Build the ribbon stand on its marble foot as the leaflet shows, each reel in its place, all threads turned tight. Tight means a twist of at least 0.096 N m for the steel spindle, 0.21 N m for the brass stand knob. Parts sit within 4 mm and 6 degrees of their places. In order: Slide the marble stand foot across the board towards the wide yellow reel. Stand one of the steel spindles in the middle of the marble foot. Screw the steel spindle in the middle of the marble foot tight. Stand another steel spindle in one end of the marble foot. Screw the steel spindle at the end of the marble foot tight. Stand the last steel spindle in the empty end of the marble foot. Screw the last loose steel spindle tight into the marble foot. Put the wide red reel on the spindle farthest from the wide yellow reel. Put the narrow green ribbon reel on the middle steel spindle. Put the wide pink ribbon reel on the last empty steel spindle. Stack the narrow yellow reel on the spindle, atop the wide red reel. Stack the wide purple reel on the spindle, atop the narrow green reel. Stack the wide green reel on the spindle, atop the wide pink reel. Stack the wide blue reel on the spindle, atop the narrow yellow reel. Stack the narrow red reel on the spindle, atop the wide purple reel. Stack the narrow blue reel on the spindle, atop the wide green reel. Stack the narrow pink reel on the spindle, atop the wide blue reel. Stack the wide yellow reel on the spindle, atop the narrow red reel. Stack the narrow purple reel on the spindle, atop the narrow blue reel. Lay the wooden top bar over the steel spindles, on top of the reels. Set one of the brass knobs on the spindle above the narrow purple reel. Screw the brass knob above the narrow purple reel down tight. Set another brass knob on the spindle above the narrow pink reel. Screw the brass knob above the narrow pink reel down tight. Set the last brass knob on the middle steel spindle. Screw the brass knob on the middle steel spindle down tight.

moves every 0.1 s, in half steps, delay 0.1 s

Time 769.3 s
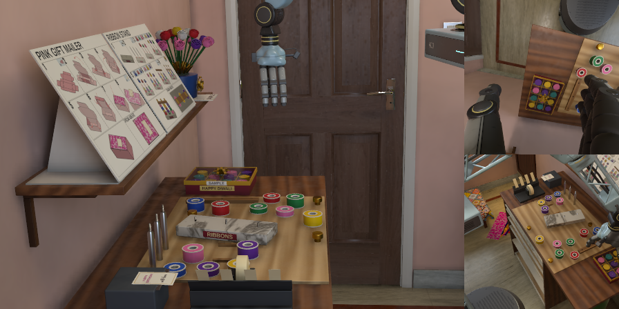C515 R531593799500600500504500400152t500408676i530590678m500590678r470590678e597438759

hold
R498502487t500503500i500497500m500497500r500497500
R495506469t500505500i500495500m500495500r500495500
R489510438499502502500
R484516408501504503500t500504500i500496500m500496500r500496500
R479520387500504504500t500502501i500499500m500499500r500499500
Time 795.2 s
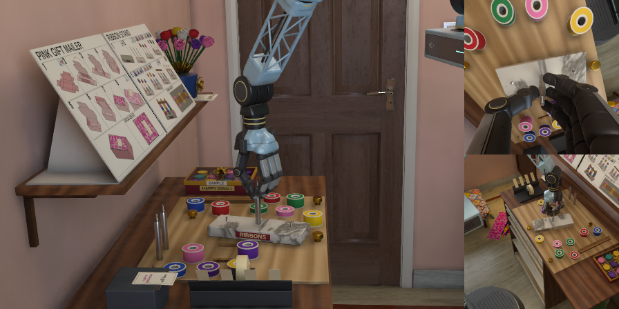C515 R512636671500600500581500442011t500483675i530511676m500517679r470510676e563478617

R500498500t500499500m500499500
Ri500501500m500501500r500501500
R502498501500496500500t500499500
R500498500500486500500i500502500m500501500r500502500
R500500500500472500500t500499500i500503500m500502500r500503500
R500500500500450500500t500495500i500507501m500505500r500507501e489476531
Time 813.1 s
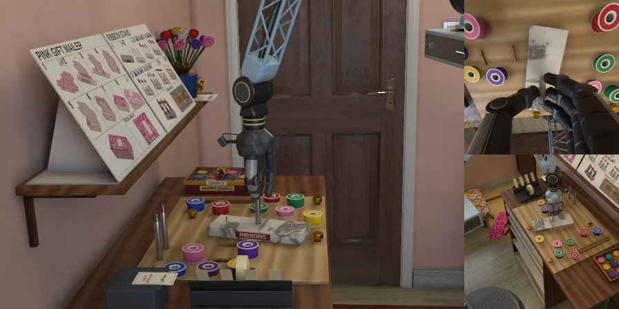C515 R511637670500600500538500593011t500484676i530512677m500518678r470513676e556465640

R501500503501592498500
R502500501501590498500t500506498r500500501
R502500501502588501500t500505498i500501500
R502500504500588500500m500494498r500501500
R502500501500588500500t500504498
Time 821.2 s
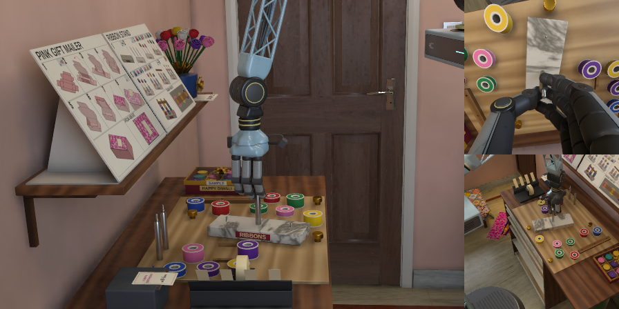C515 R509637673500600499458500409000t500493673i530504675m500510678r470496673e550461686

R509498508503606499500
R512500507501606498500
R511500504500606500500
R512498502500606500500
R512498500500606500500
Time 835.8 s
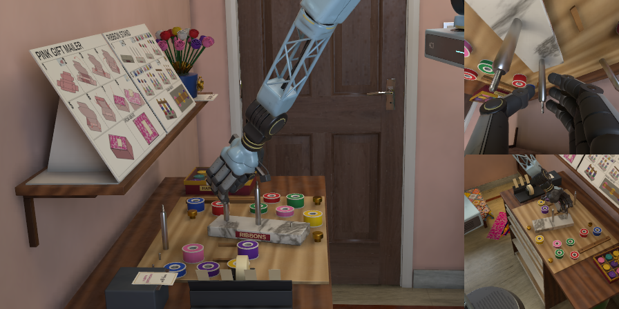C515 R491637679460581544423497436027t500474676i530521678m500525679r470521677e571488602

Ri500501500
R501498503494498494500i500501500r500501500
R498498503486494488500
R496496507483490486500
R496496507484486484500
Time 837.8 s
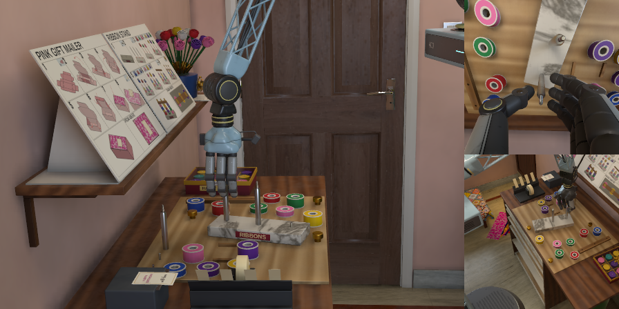C515 R489636679499600501491501400027t500474676i530524678m500524678r470524678e548468698

R501500498498426499500
R501500498500416500500
R502502501500410500500
R500500500500410500500
R500500500500410500500
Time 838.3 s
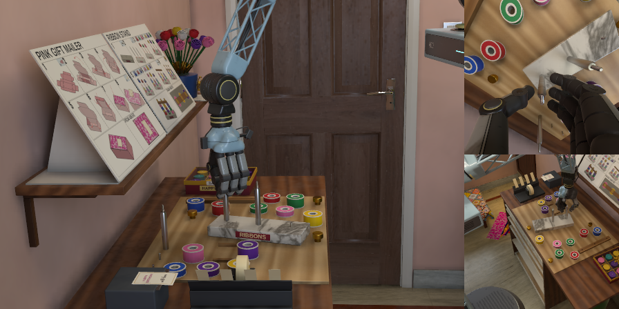C515 R489636679500600500560500420027t500474676i530524678m500524678r470524678e548472710

R500500500500410500500
R502502501500410500500
R501500503500410500500
R502500501500408500500
R500500500498412499500
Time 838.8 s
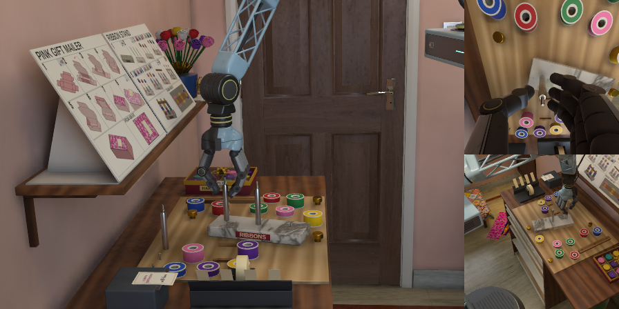C515 R489636679500600501600500491027t500474676i530524678m500524678r470524678e550478721

R500500500498426499500
R500500500500444500500
R500500500500470500500
hold
hold
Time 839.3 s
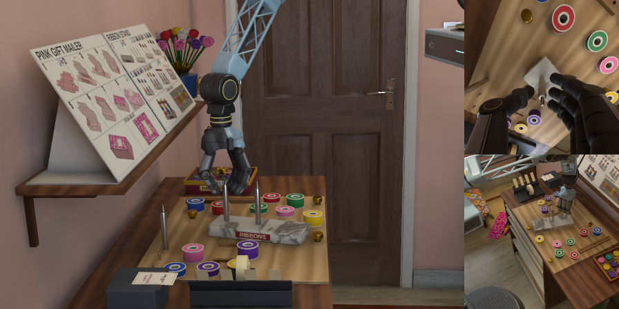C515 R489636679501600500591499541027t500474676i530524678m500524678r470524678e551482727

Rt500501500i500499500
Rt500505500i500496500m500497500r500496500
Rt500506500i500495500m500493500r500493500
Rt500506500i500495500m500490500r500495500
Rt500506500i500495500m500496500r500495500
Rt500505500i500495500m500501500r500495500
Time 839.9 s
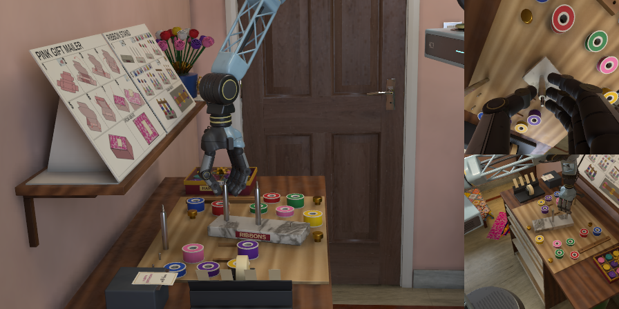C515 R489636679501600500592499540015t500479676i530519678m500518678r470518678e551482727

Rt500502499i500499500m500498500r500499500
Rt500507496i500497498m500494498r500497498
Rt500512494i500495497m500491497r500495497
R500500500499514502500t500511495r500496498
R500500500499534502500m500491497r500497499
R502498501500558500500t500511495m500490496r500498499
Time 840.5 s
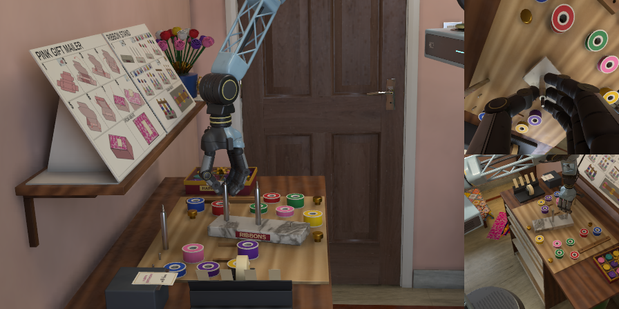C515 R489636679500600500593500537011t500484675i530512676m500518678r470512676e551482727

R502498501500578500500t500512495i500498499m500489496r500497499e492472458
R502498501500590500500i500498500
R502498501500594500500
R503498499500596500500m500488496
R501498498500598500500
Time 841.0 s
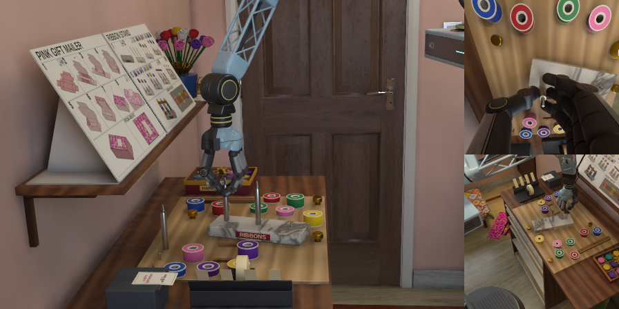C515 R489636680500600500595500468010t500485674i530510675m500518678r470509675e550476718

R501498498501600498500t500510496r500500501
R501498498501602498500
R500498500502604501500
R500498500502604501500
R500498500500606500500t500509497m500488497
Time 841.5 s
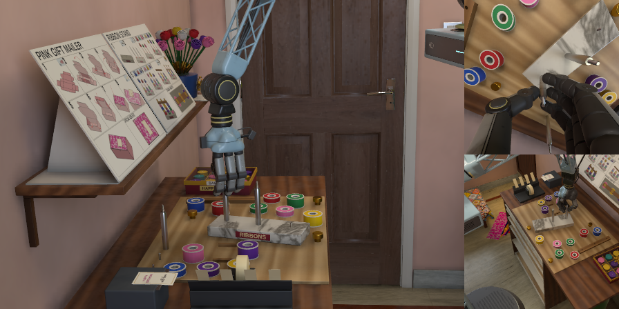C515 R490636680500600500530500405011t500485675i530509675m500519678r470509676e548470704

R498498499500606500500r500501500
R498500499500606500500t500508497i500501500
R498500499500604500500t500508497
R498500499500604500500t500507498i500501501m500490497
R498500499502606501500
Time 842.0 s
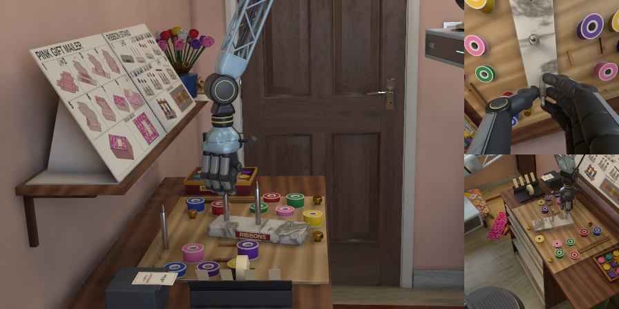C515 R490636680500600499438500421011t500484675i530510675m500518679r470510676e547467691

R497500501503606499500i500501501r500501501
R497500501501606498500t500506498
R499502502500606500500i500501500m500492497r500502501
R499502502500606500500t500505498
R500502500500604500500i500502500
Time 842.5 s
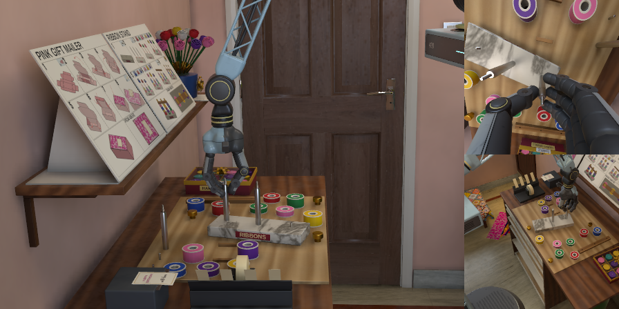C515 R490636679500600500400500507011t500483676i530511676m500518679r470511677e547466677

R500502500500604500500t500504498r500501500
R499502502500606500500
R499502502500606500500t500505498
R500502500501604498500t500507497i500499500r500499500
R500502500501604498500t500509497i500498500m500492497
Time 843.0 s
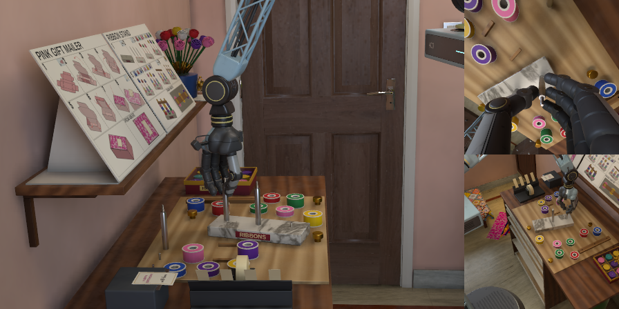C515 R490636679500600500450500587011t500482676i530513677m500517678r470512677e548468664

R500500500500604500500m500491497
R500500500500604500500r500499499
R499500502500602500500t500507498
R500500500500600500500
R500500500500600500500t500506498i500501500m500491497r500501501
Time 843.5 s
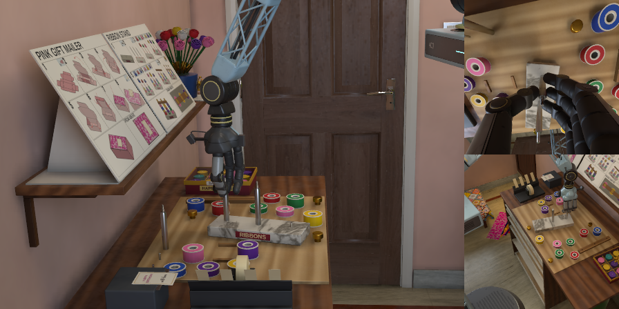C515 R489636679500600499542500591011t500484676i530511677m500518678r470511676e550472650

R502502501501598498500t500505498
R502502501501596498500m500492497
R502502501500596500500m500491497e513540434
R502502501500598500500t500504498e522570402
R500502500501590498500m500492497e528580399
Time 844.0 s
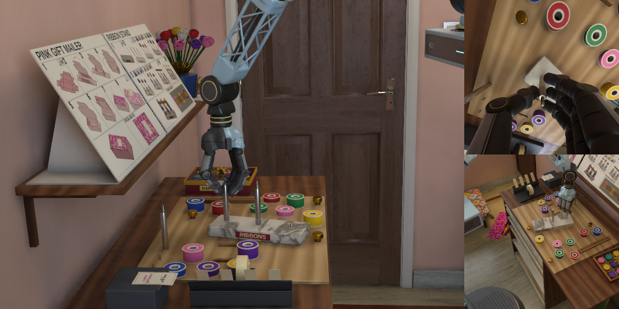C515 R489636680500600499597500522011t500483676i530512677m500518678r470512677e552479637

R498502499502572501500t500505498e520562433
R500500500500546500500t500506498m500492497
R500500500500520500500t500506498m500491497
Rt500507498i500499500m500490497
hold
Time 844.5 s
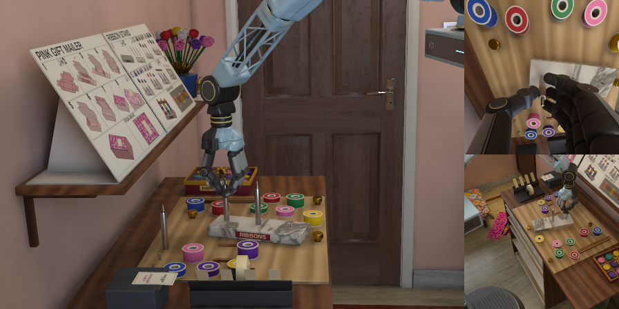C515 R489636680500600500595500467011t500483675i530512677m500518678r470512677e556492623

Rt500506498
Rt500503499m500495499
Rt500500499i500501500m500499500
R501498498t500499500m500501500r500501500
R500498500500496500500t500499500i500502500
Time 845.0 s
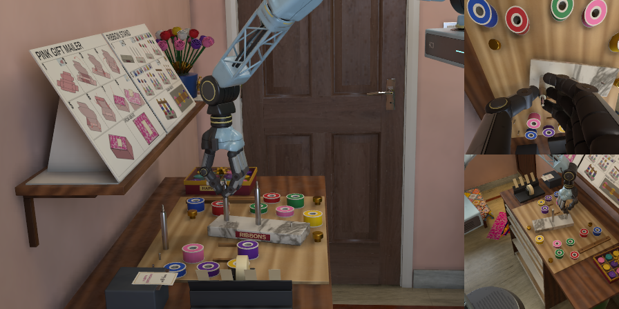C515 R489636680500600500595500468013t500483676i530512677m500519679r470512677e556491623

R500500500500486500500t500499500i500502500m500501499r500502500
R500500500500472500500t500499500i500502500m500501499r500502500
R500500500500450500500t500495499i500506500m500505499r500506500e490472529
R502500501500422500500t500492500i500509501m500506500r500509501e479436573
R501498503500406500500t500493500i500508501m500504500r500509501e474416605
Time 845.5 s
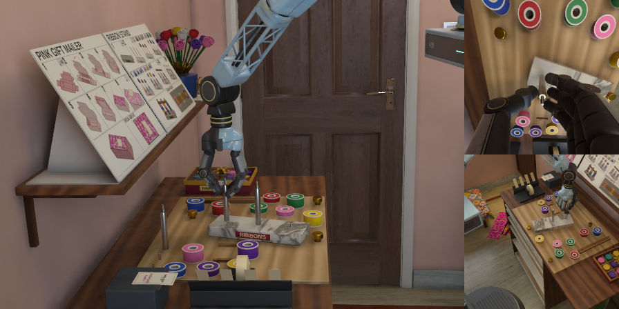C515 R489636679500600500600500496019t500479675i530516677m500522678r470516677e555489625

R499496502500404500500i500506501m500501500
R498498499500404500500
R501502494500404500500
R501500498500404500500
R502498504498402499500m500499500
